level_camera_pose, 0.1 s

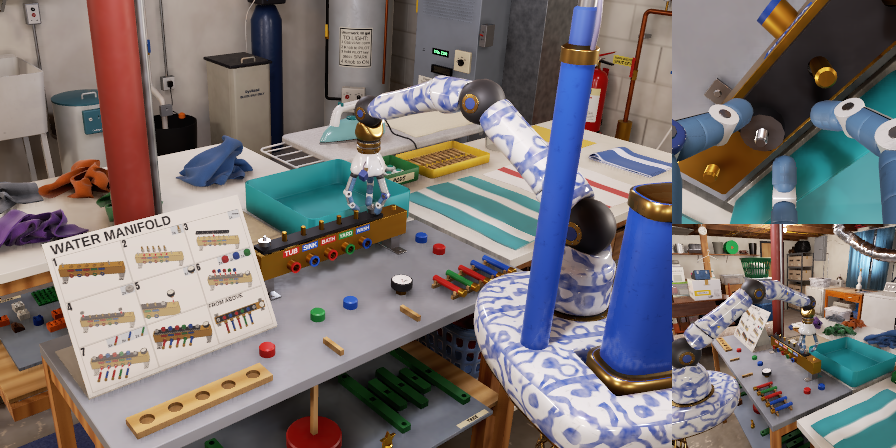R 92 719 1695, 1 100 -1, -77 1 64, 44, tips 0 -32 148, 25 14 147, -25 15 146. Base. Camera 856, 1 41 91, 100 -2 0
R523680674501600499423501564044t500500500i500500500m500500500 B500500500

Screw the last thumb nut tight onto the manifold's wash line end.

R521680674501600499424501564029t500508497m501500500
